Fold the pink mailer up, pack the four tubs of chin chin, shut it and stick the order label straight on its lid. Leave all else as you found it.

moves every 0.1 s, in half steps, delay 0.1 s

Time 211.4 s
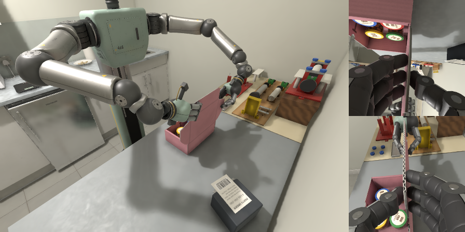C536 R518582379562542566572503431000t500491644i523506646m500506646r477506647e400531363 L557606422438553442570504429000t500509644i523493646m500493646r477493646e552531523

R485502510474500473500
R486502512474500473500
R488502511474500473500i500487494m500490496r500491495e469504496
R488504511474498471500
R488506511474498471500
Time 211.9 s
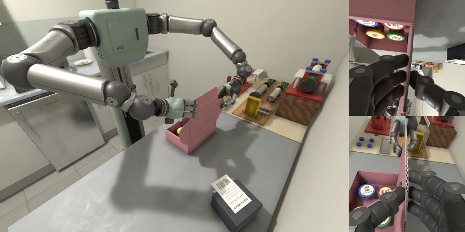C536 R516583381572540557569471434000t500491644i523509647m500506646r477504646e389533362 L557606422438553442570504429000t500509644i523494646m500493646r477492646e552531523

R488508511474500473500i500484493r500493497
R489510508473500474500
R489512508473500474500
R490514507473500474500i500482492r500495498
R490516507473500474500
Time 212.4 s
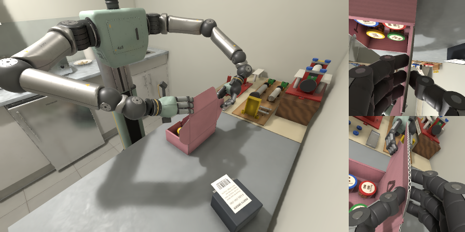C536 R513584384581533548557439445000t500491644i523511648m500507646r477503645e380537363 L557606422438553442570504429000t500508644i523494646m500493646r477492646e552531522

R490518507473500474500e487516505
R491520505473500474500e491516505
R491522505472500472500e496518505
R491522505472500472500
R493522504474500473500
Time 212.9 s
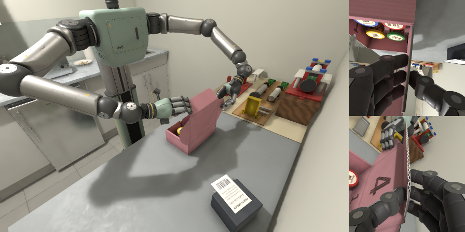C536 R511586385589521541537415464000t500492644i523510647m500507647r477504646e375541364 L557606422438553442570504429000t500509644i523494646m500493646r477493646e552531522

R495522503474500473500
R495522503473500474500
R495522503473500474500t500518490r500492496
R496522500473500474500
R496522500473500474500
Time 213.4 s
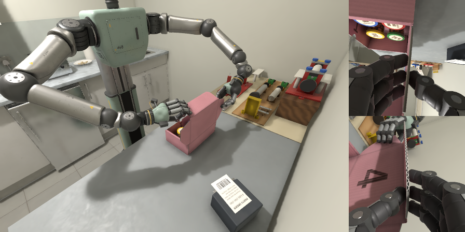C536 R510590386593507537513402487000t500492644i523509647m500507647r477505646e375548366 L557606422438553442570504429000t500509644i523494646m500493646r477493646e552531522

R497520499473500474500
R499520498474500473500
R499520498474500473500
R501520497473500474500e531530511
R501520497474500475500e533530512
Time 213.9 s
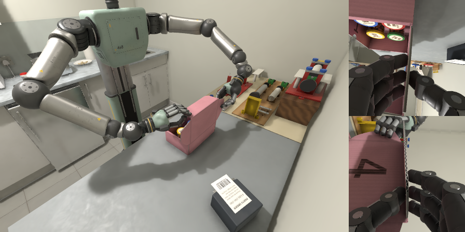C536 R510594386592492537487402511000t500492644i523508647m500507647r477505646e379556368 L557606422438553442570504429000t500509644i523494646m500493646r477493646e552531522

R503518496474500473500e534534514
R503518496474500473500
R503518496473500474500t500514493i500488494m500492496r500493497
R504516495473500474500t500505498i500496498m500497499r500497499
R504514495476500476500t500499500i500501500m500501500r500501500
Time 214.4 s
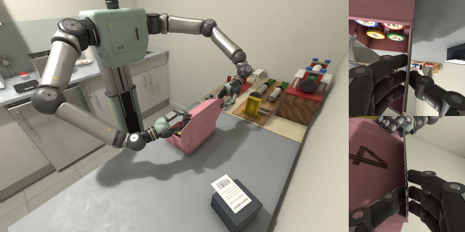C536 R511598385588478541463414535000t500492644i523508647m500507647r477506646e387565372 L557606422438553442570504429000t500509644i523494646m500493646r477493646e552531522

hold
R497504504500500500500t500499500r500501500
R496500505505500506500t500499500i500500499m500500499
R496500505506500508500t500497499i500501499m500502499r500502499
R496498505506500508500t500493500i500505499m500507499r500508499
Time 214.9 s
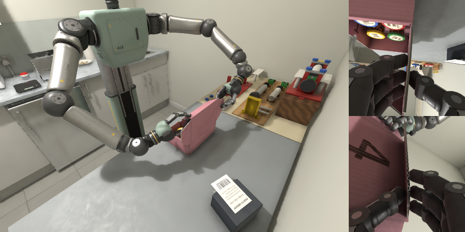C536 R511599385586474543455421542002t500490645i523512647m500510647r477508647e390568374 L557606422438553442570504429000t500509644i523494646m500493646r477493646e552531522

R496498505506500508500t500489500i500508499m500511499r500513499
R494498505505500506500i500508499m500511499
R490498503506500508500t500498500i500501498m500501500r500502500
R467500493512498514500t500497501i500500499m500500501r500501501
R441500481516498519500t500497501i500500499m500500501r500502501
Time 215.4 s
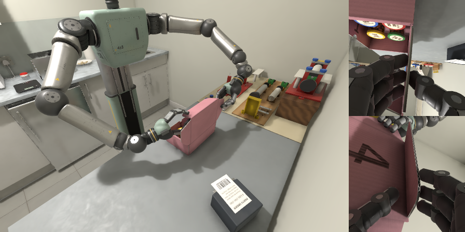C536 R510599385588477541461416537023t500481644i523523647m500521646r477520646e386566373 L557606422438553442570504429000t500508644i523494646m500493646r477493646e552531522

R434500473508498516500i500500499
R442498471497494511500i500499500r500502500e466462486
R464496469484488504500
R482496473472486499500t500499500
R489496474466486495500
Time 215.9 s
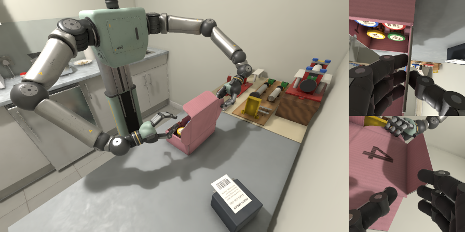C536 R496599378589487545470411534025t500478645i523522646m500521647r477521647e375556369 L557606422438553442570504429000t500509644i523494646m500493646r477493646e552531522

R489494474465484493500
R487494475466484495500
R487494475464486496500
R489494474464486496500
R489494474466486495500
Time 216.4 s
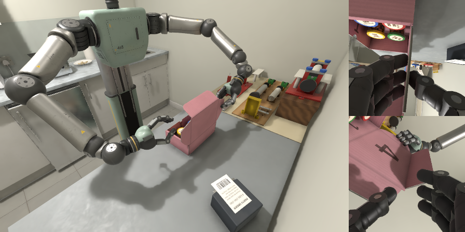C536 R493599371581501559460427556025t500478645i523521646m500521647r477521647e378548365 L557606422438553442570504429000t500509644i523494646m500493646r477493646e552531522

R490494476466484495500
R493494479466484495500
R498496483466486495500
R502498486466486495500
R505498488466486495500
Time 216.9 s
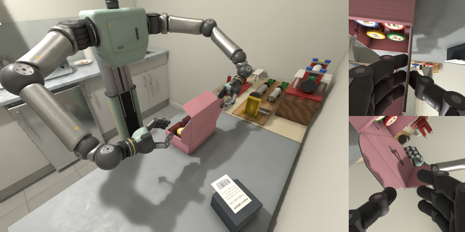C536 R491598364573518566448451570025t500478645i523521646m500521647r477521647e384538363 L557606422438553442570504429000t500508644i523494646m500493646r477493646e552531522

R509498491464486496500
R514498493464486496500
R519500497467486497500
R520502499467484497500e535472502
R520502499466484495500e530472502
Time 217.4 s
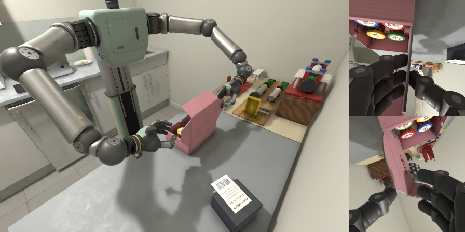C536 R494599361565537567437477574025t500478645i523521646m500521647r477521647e394527362 L557606422438553442570504429000t500508644i523494646m500493646r477493646e552531522

R518500500466486495500e531468504
R519500501467488497500e528468506
R510500502478492498500
hold
hold
